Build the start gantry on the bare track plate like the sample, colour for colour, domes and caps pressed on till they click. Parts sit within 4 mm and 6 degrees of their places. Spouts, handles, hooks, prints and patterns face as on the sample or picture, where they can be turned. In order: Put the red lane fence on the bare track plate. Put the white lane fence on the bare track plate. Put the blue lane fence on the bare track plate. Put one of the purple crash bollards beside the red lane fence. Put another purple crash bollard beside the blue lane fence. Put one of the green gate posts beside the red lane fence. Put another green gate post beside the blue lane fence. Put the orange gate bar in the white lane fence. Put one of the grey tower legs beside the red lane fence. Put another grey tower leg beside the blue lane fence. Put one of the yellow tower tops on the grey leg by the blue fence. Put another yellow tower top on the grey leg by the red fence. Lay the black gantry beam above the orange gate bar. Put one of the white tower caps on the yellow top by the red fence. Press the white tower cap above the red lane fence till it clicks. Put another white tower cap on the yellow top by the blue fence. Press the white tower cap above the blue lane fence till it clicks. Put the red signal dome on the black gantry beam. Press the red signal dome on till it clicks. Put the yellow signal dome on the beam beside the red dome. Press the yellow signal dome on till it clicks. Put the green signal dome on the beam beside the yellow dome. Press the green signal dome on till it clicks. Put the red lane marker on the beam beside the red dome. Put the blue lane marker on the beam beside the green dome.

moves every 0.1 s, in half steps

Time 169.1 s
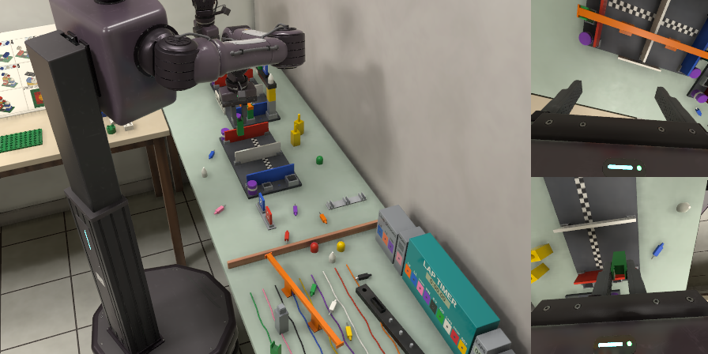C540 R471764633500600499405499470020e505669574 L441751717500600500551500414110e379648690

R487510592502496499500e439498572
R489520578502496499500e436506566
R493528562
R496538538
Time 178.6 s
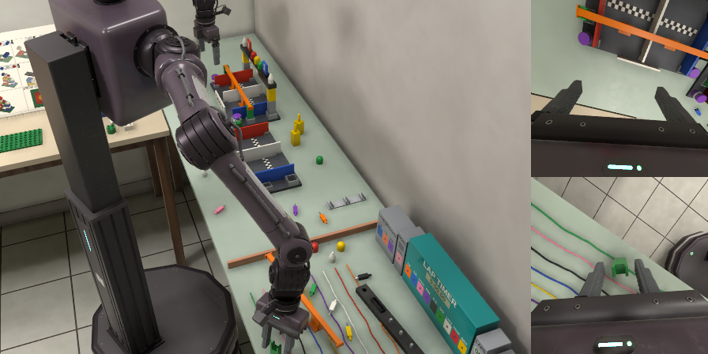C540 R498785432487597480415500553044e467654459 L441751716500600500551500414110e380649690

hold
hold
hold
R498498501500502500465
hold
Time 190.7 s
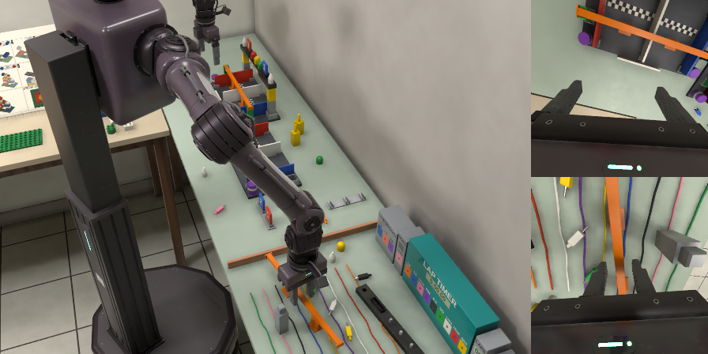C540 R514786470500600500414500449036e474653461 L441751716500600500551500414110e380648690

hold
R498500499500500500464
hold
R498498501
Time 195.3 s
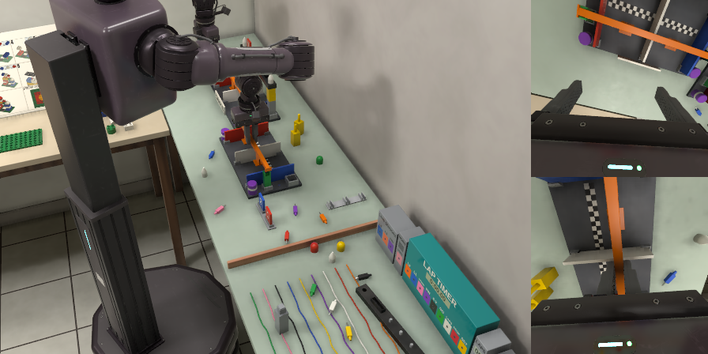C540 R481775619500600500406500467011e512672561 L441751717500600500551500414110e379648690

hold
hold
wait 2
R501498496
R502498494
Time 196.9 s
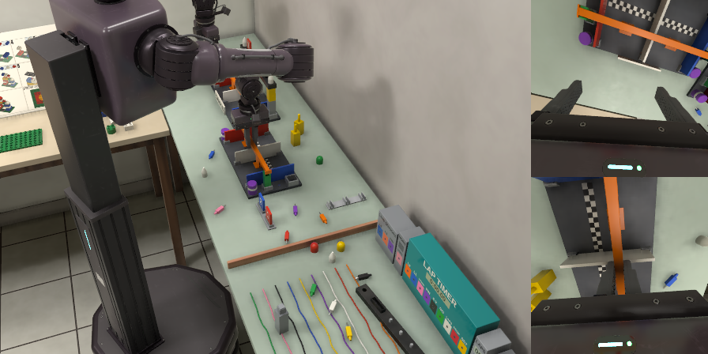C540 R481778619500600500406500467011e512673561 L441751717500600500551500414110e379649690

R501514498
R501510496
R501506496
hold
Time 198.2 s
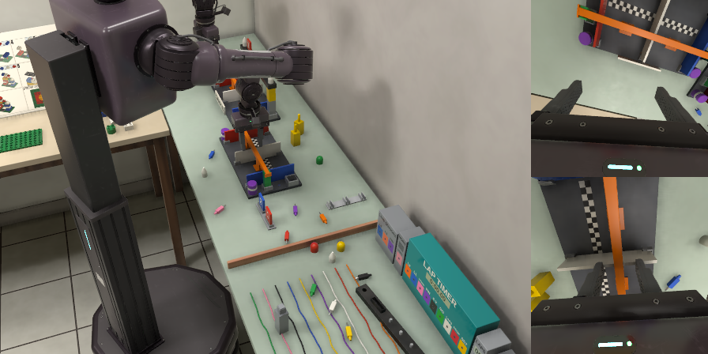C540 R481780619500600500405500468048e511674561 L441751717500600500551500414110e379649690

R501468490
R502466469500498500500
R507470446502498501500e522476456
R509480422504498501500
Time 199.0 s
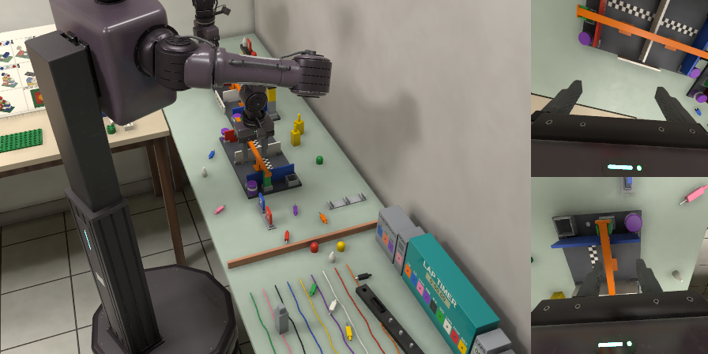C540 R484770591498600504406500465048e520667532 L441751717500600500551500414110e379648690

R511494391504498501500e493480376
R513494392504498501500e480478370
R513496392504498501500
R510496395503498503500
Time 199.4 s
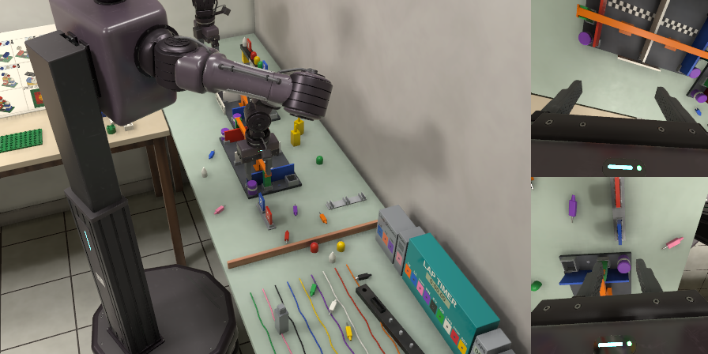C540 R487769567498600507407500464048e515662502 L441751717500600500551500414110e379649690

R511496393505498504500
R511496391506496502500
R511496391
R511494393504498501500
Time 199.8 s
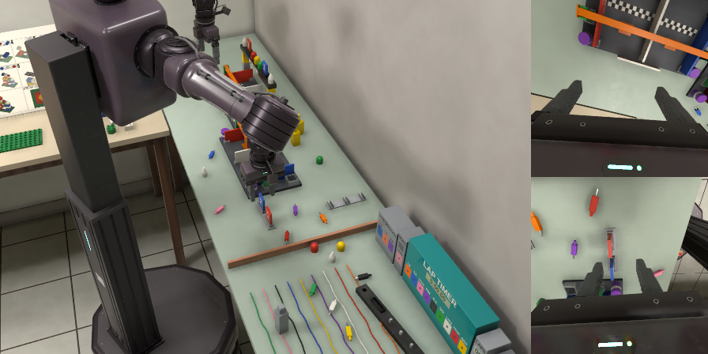C540 R490768543496599511408500462048e493658473 L441751716500600500551500414110e379649690

R513496394503498503500e395468430
R513496394504498501500e404464451
R513496394504498501500e409464462
R513496394504498501500e418468473
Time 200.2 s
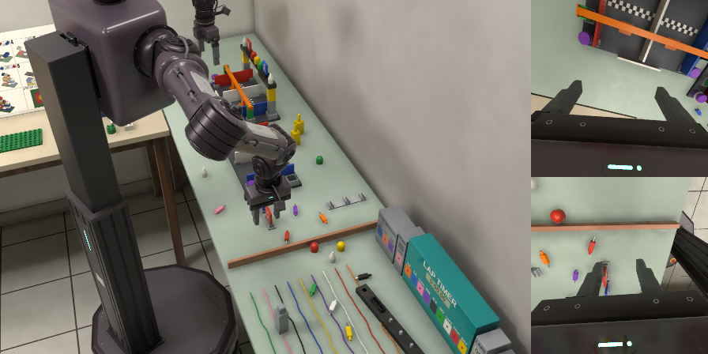C540 R493767519494599514408500461048e470650460 L441751717500600500551500414110e380649690

R511496393504496501500e434470484
R511498393503496503500e451476491
R512496395503498503500
R510496395504498501500
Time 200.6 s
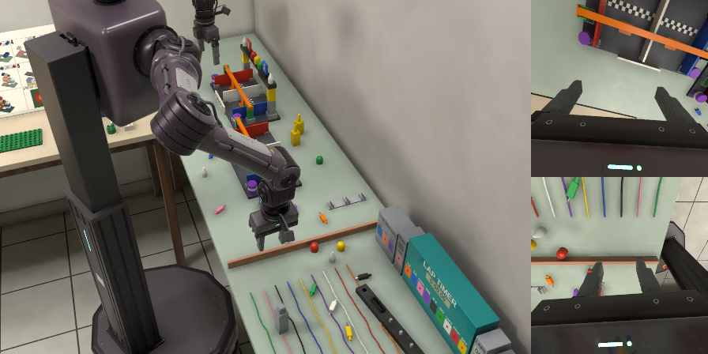C540 R496767495492598517409500459048e457644457 L441751717500600500551500414110e380649690

R513498394504498501500
R512498395504498501500e498494501
R511498401504498501500e502496501
R508498409e512502501
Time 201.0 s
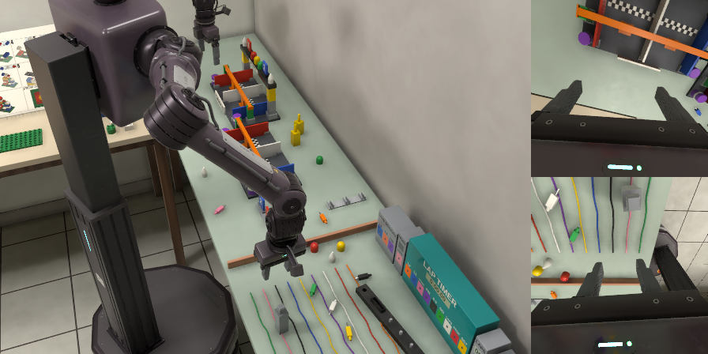C540 R499766472491597520410500457048e456641457 L441751716500600500551500414110e380649690

R507502421501498502500e518504501
R505506435
R504508449502500501500
R500514469
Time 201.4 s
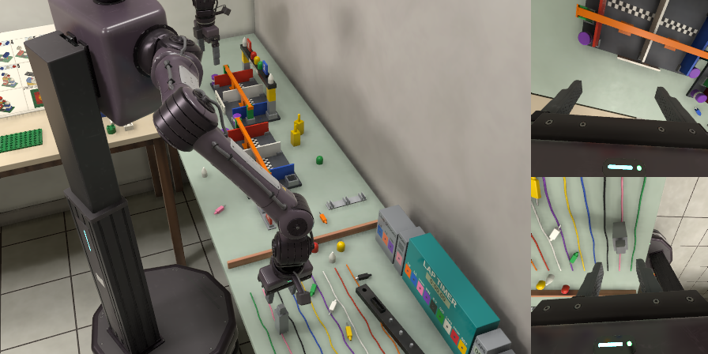C540 R501768457489597522410500456048e460643458 L441751716500600500551500414110e380649690

R500518485
R499512496
hold
hold
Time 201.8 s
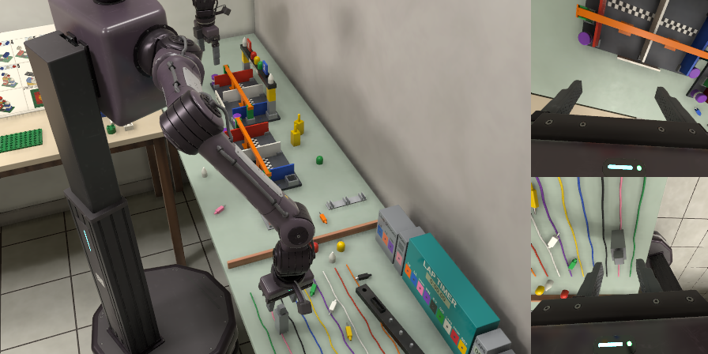C540 R501770455489597522410500456048e462645458 L441751716500600500551500414110e380649690

hold
hold
R496498501
R495500503
hold
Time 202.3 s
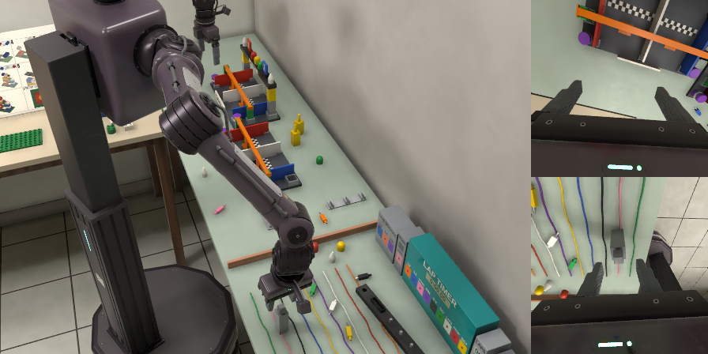C540 R501771455489597522410500456048e462645458 L441751716500600500551500414110e380649690

R498498501
hold
hold
R498514501500498500500
R499530502
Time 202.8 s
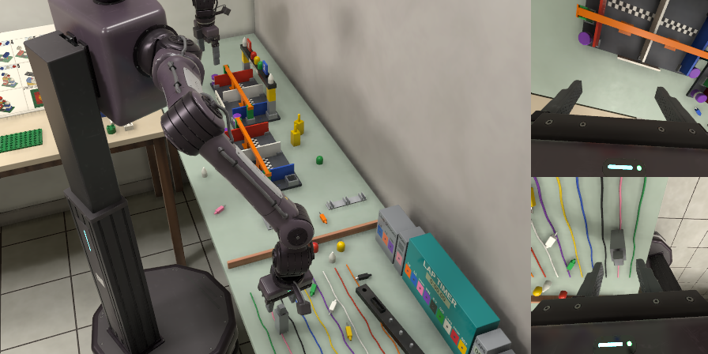C540 R501773456489597522410500456048e462645458 L441751716500600500551500414110e380649690

R499540502
R498542499
R498534499
R496524499
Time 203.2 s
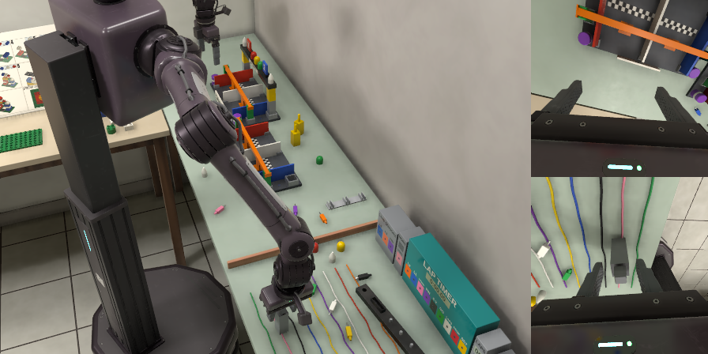C540 R501781456489597522410500456048e467651459 L441751716500600500551500414110e380649690

R496512501
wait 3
R498498499500500500464
hold
hold
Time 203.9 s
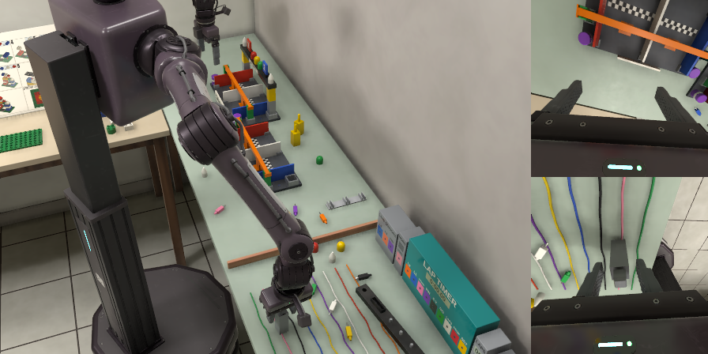C540 R501783456489597522410500456048e468652459 L441751716500600500551500414110e380649690

hold
hold
hold
hold
hold
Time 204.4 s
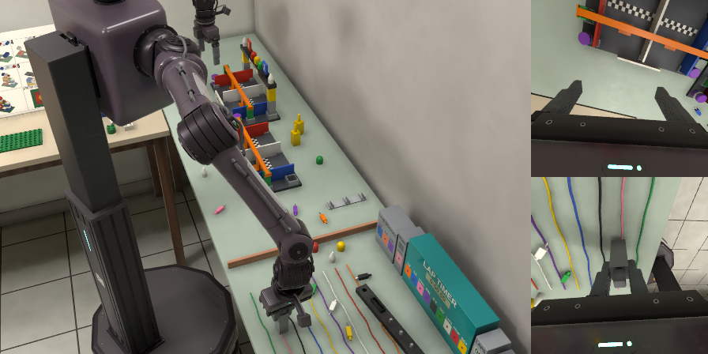C540 R501782456489597522410500456024e468652459 L441751716500600500551500414110e380649690

hold
hold
R498486499
R498470501
R495456509e472478495
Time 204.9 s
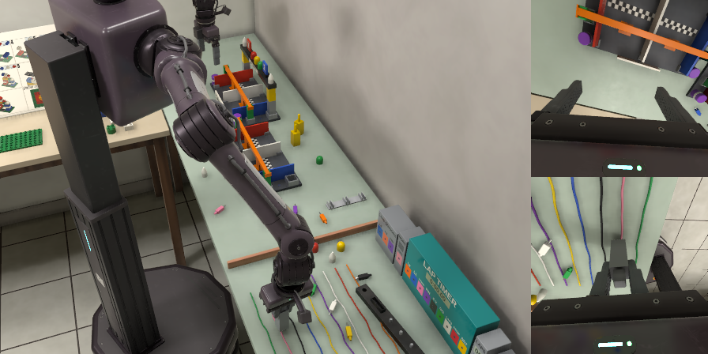C540 R501778456489597522410500456024e467650459 L441751716500600500551500414110e380649690

R496448524
R495448548
R493454573
R492464589500502500500
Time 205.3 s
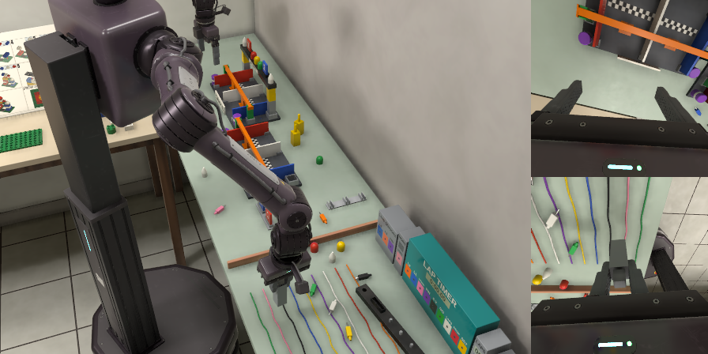C540 R500768469489597521410500456024e459643458 L441751716500600500551500414110e380649690

R492472597
R491478601502502501500e486502496
R490482603e495512496
R492484604501502498500
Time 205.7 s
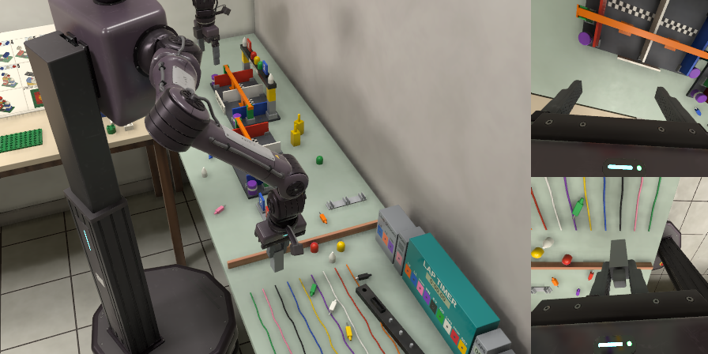C540 R499763492490597522410500457024e456643457 L441751717500600500551500414110e380649690

R490486603
R490486603502502501500
R492488604502502501500
R492490604500502500500e548530507
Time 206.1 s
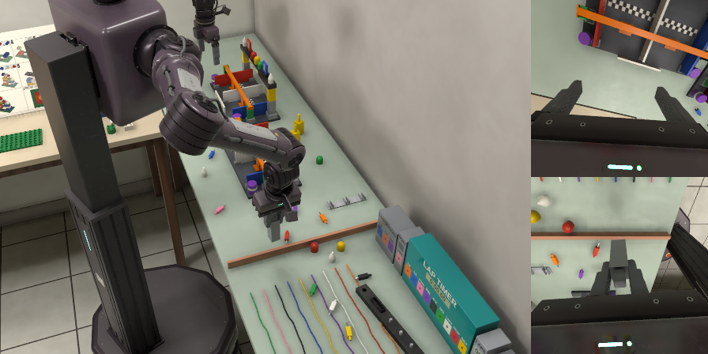C540 R497761515490597522409500459024e462645458 L441751717500600500551500414110e380649690

R490490603500502500500
R491490601
R491492601502502501500
R492492604
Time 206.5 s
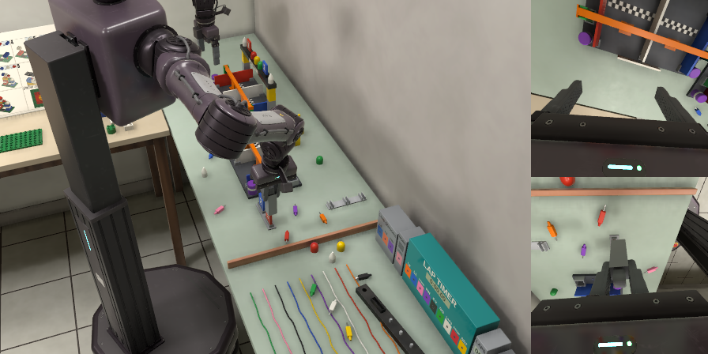C540 R495759538490597523408500460024e476652462 L441751717500600500551500414110e380649690

R492494604500502500500
R490494603
R490494603501502498500
R490494603
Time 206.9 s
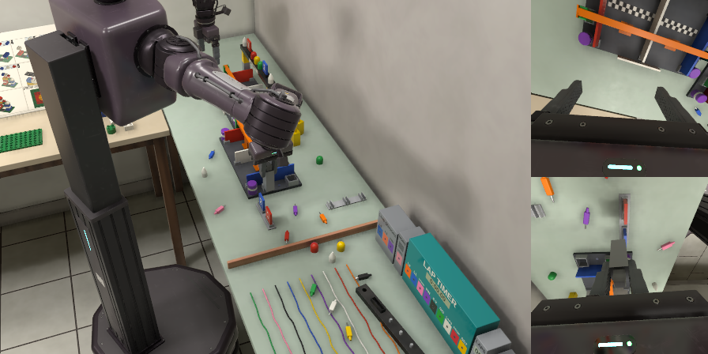C540 R494758562491597522408500461024e497657476 L441751717500600500551500414110e380649690

R491496601500502500500
R493496602e574516609
R490496603500502500500e564512615
R490496603e551510616
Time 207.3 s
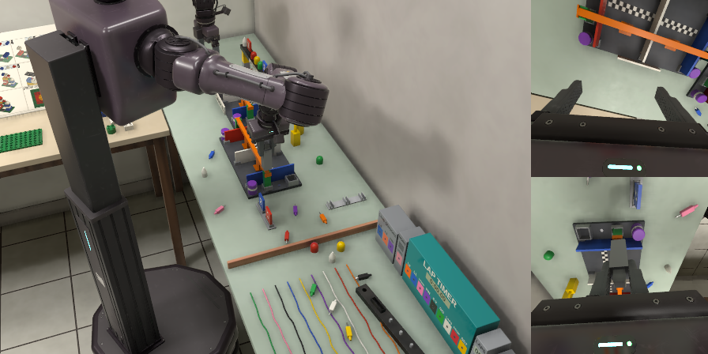C540 R492757585491597522407500462024e514661499 L441751717500600500551500414110e379648690

R490498603502502501500e537510614
R491498601
R491498601500502500500
R491500601
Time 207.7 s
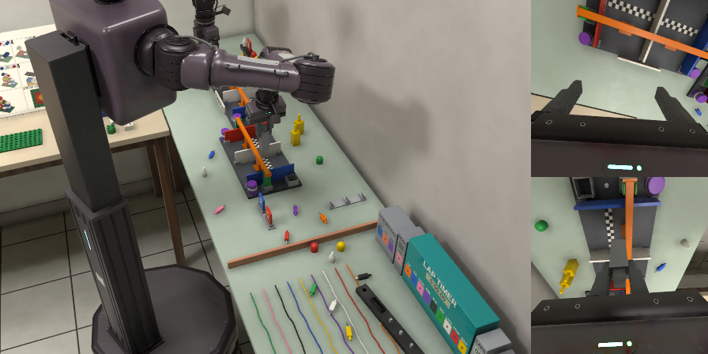C540 R490757608491597522407499464024e520664524 L441751717500600500551500414110e379648690

R493502602502502499500
R493504602502502499500e490510603
R491504601500502500500e484504603
R491506601500502500500
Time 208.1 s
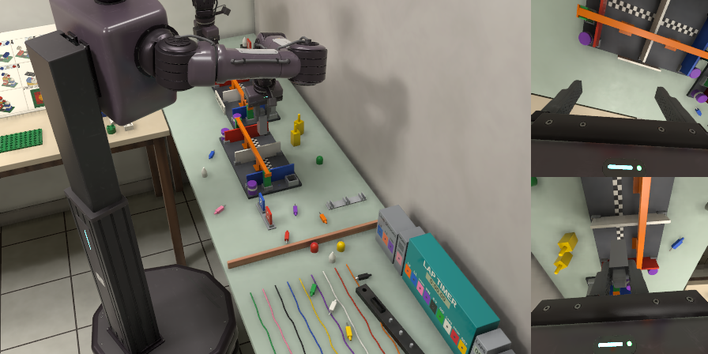C540 R489759632491597522406499465024e518666547 L441751717500600500551500414110e379649690

R493508600
R494512596502502499500
R494514592
R495520579502502499500
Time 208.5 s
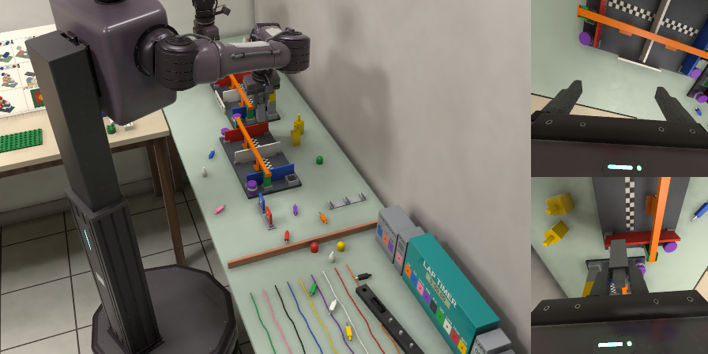C540 R487762654492597523406500466024e509669567 L441751717500600500551500414110e379649690

R495528563
R496538536500502500500
R499542512
R502536499
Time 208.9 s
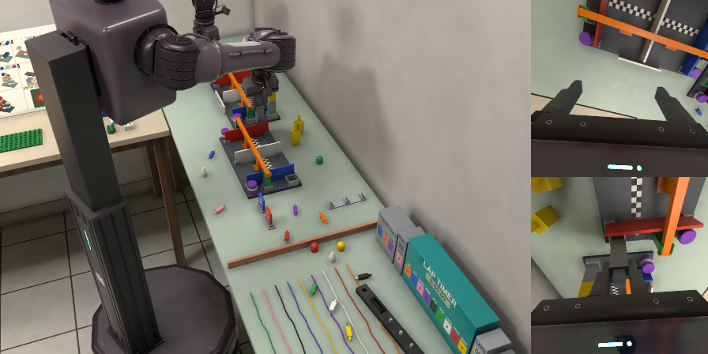C540 R487771662492597522406500467024e501674577 L441751717500600500551500414110e379648690

R502524494
R499512496e491502510
R499502498
hold
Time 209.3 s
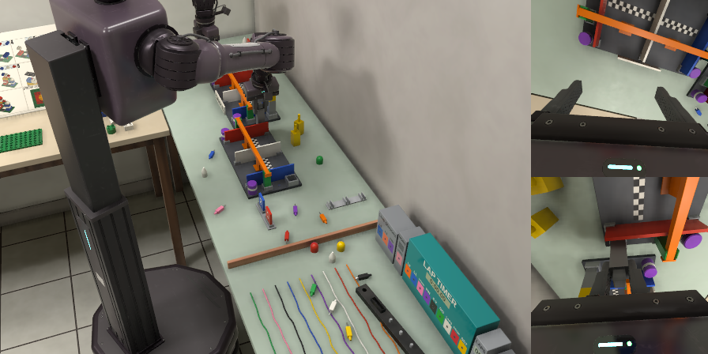C540 R487774662492597523406500467024e500675578 L441751717500600500551500414110e379649690

hold
hold
hold
R502498494
R502498492
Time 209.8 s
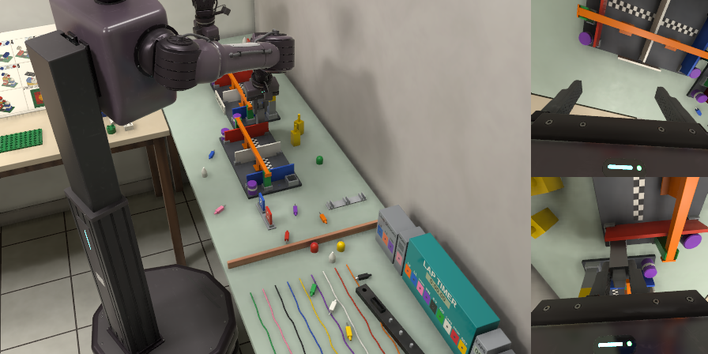C540 R487774661492597523406500467024e501675577 L441751717500600500551500414110e379649690

hold
hold
hold
R499502498
R499506498
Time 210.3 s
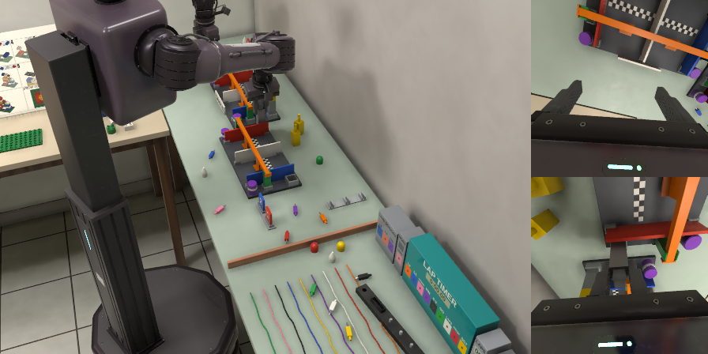C540 R487774661492597523406500467024e501675577 L441751717500600500551500414110e379649690

R499508496
R501508496
R501512498
R499516498
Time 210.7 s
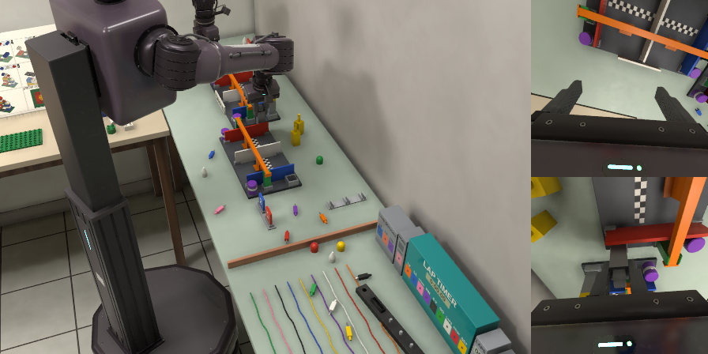C540 R487776661492597523406500467024e500677578 L441751717500600500551500414110e379649690

R499516496
R499516496
R500516494
R500514494
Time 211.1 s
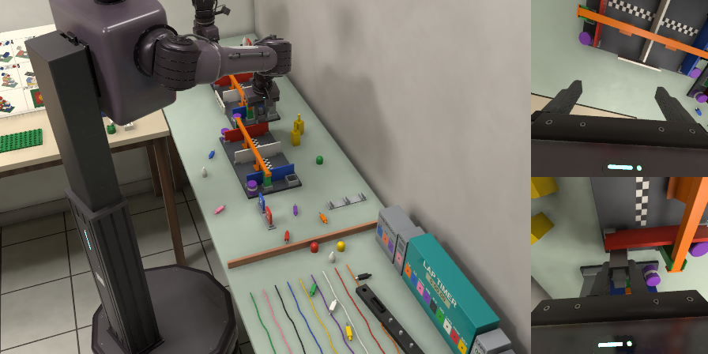C540 R487780661492597523406500467024e499678578 L441751717500600500551500414110e379649690

hold
hold
hold
R501502496500500500525
R501498496
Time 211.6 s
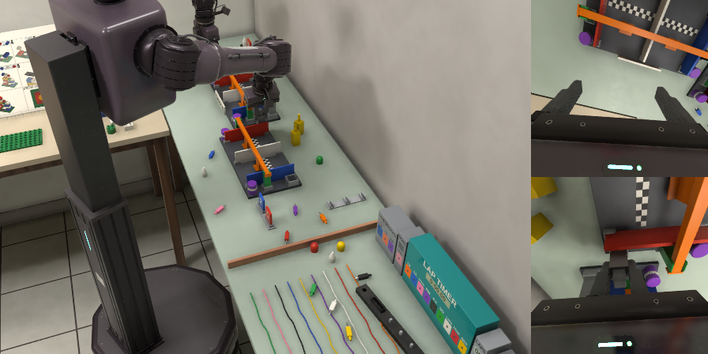C540 R487780661492597524406500467024e499679578 L441751717500600500551500414110e379649690

hold
hold
R499496498
R497492497
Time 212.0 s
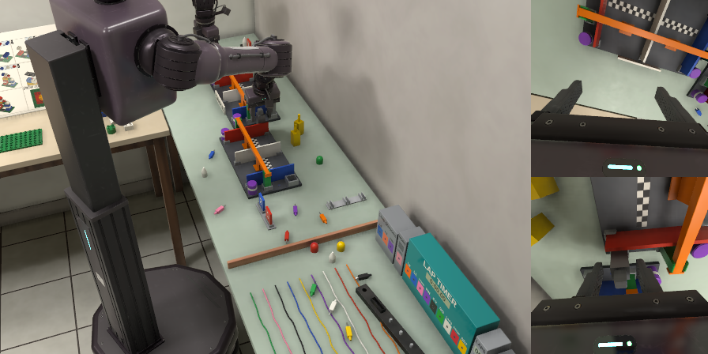C540 R487780661492597523406500467049e499679578 L441751717500600500551500414110e379649690

R499480496
R503468490
R508468469498500499500
R513474444494500498500
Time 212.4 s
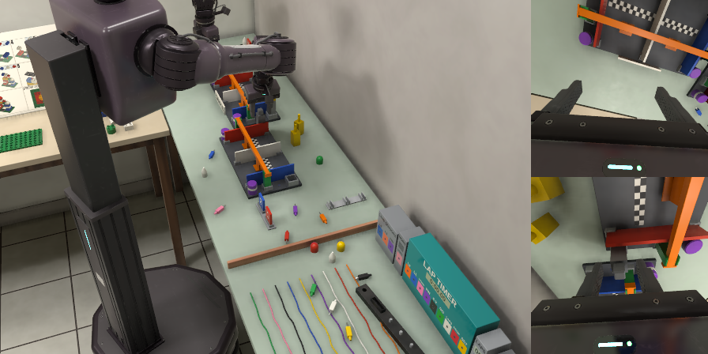C540 R488775658492597523406500467049e503676575 L441751717500600500551500414110e379649690

R520480420494500498500e540478451
R524486405494500498500
R527490395492500498500
R528492391492498498500
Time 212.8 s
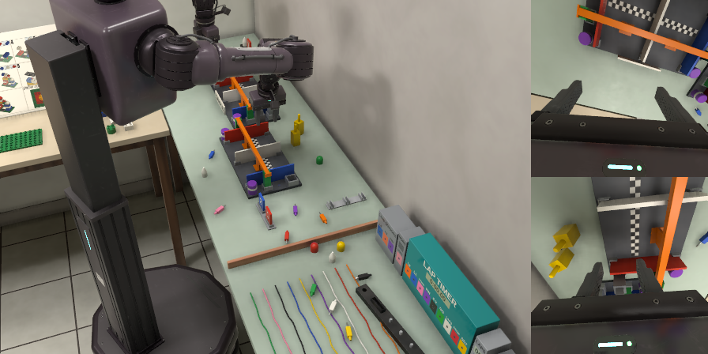C540 R493771639494598518406500467049e512671560 L441751717500600500551500414110e379648690

R528494391492498498500
R528496391490500497500e523482430
R528496391490500497500e520478429
R527494393492500498500
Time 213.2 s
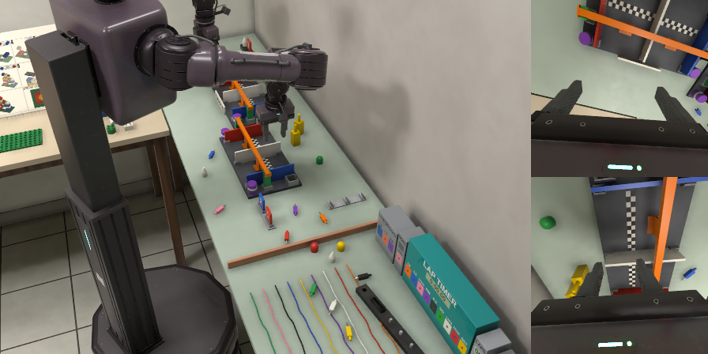C540 R500770615496599512406500467049e519667542 L441751717500600500551500414110e379648690

R528496391492500498500
R530496392492498498500
R528498391490498497500
R528498391491500495500e494484424
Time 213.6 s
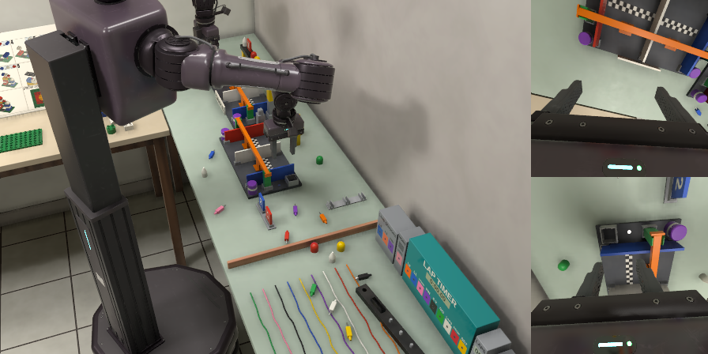C540 R506769591498600506406500466049e520665523 L441751717500600500551500414110e379648690

R528496391492500498500e489480420
R527496393492500498500e484482423
R527498393492500498500
R529496394492500498500
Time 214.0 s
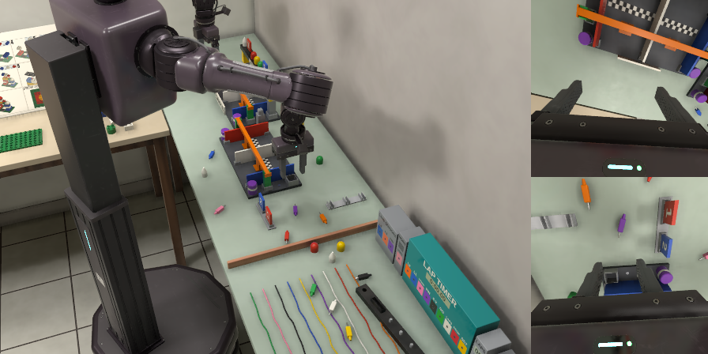C540 R513769567500600500406500466049e515661504 L441751717500600500551500414110e379649690

R527496393491500495500
R527498393491498495500
R527498393492500498500
R527496393492500498500
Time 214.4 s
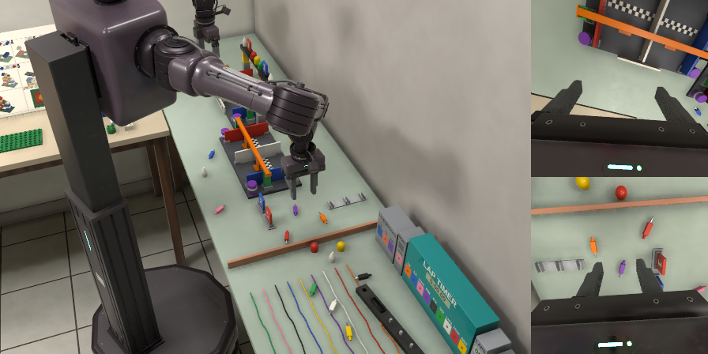C540 R519768543502600494406500466049e506659486 L441751717500600500551500414110e379649690

R527496393491500495500
R527496395491500495500
R527496395492500498500
R527498393492500498500
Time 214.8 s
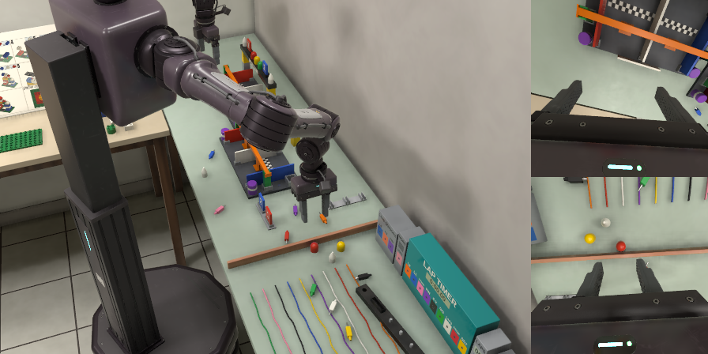C540 R526768520504599488406500465049e494657473 L441751717500600500551500414110e379649690

R527498393493500496500
R527496395491500495500e457498469
R527496395490498497500e465502478
R527496395492498498500
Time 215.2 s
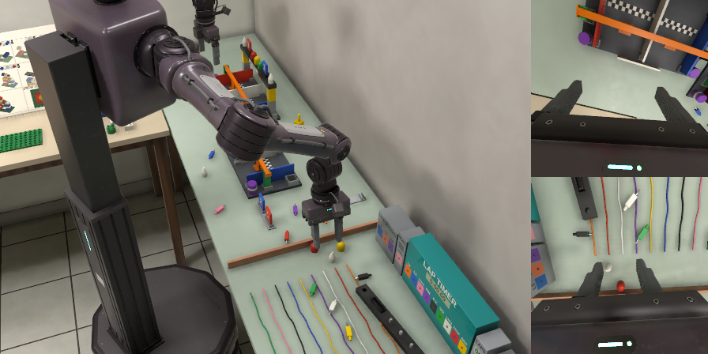C540 R533767496507598482406500465049e484657466 L441751716500600500551500414110e380649690

R525496393493500496500
R527496395493500496500
R527496395491500495500
R527496395491500495500e491498495
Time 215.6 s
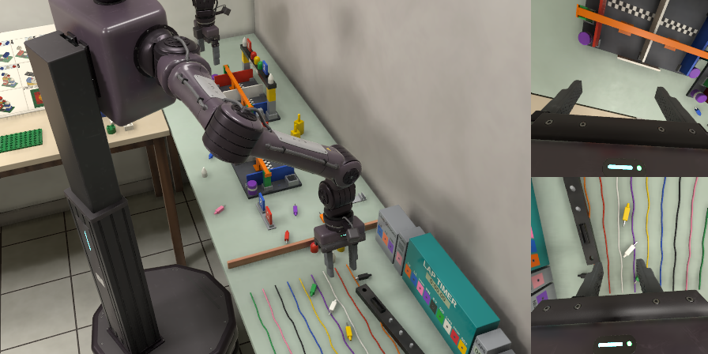C540 R539767472509597476406500465049e479655463 L441751716500600500551500414110e380649690

R527496395492500498500e496504499
R527496395492500498500
R526496397491500495500
R526496397491500495500
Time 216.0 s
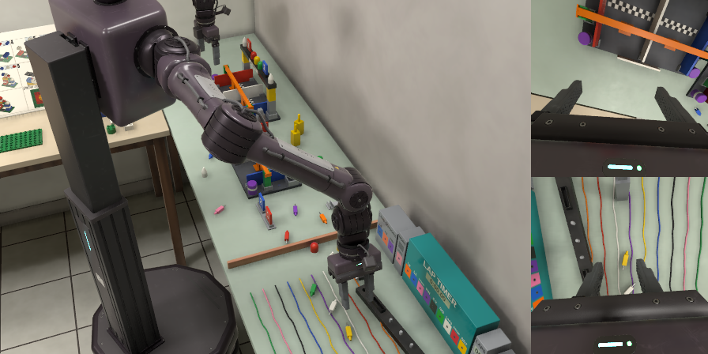C540 R545767448511595470406500465049e479655463 L441751716500600500551500414110e380649690

R526496399493500496500
R523498401493500496500
R523500409493500496500
R520500420493500496500
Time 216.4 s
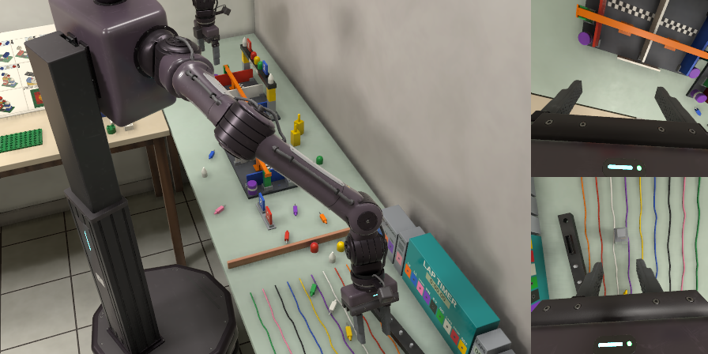C540 R551767426513593465406500465049e485656467 L441751716500600500551500414110e380649690

R516502436
R512506449496500499500
R507512469496498499500
R499516487
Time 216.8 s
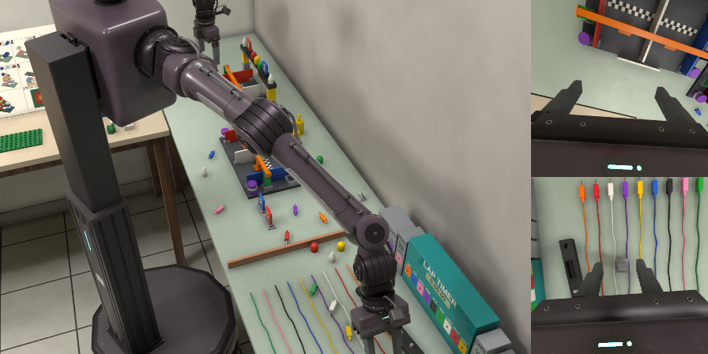C540 R555769415514592463407500464049e494659473 L441751716500600500551500414110e380649690

R497510497
hold
hold
hold
hold
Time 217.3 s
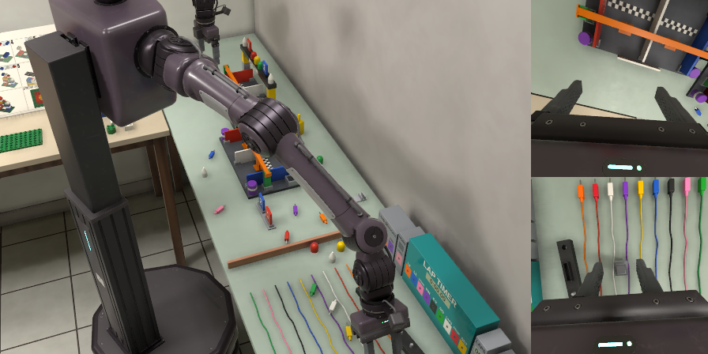C540 R555771414514592463407500464049e495659474 L441751716500600500551500414110e379649690

R497498503
R495496505
R495496505
hold
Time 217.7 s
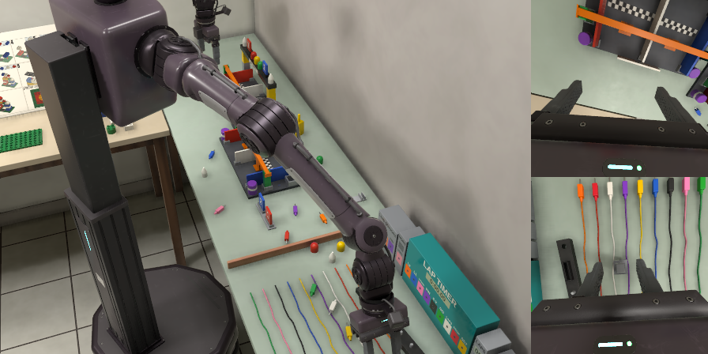C540 R555770415514592462407500464049e494659474 L441751716500600500551500414110e380649690

hold
hold
R496512501
R496528501
